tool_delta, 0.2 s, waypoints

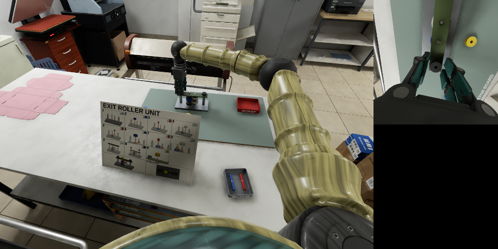R -35 605 873, 0 100 0, -30 0 -95, 35. Base. Head -24 46. Camera 725, 0 72 70, 100 0 0

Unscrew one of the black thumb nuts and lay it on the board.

R500500499500500499465 B500500500 E504499
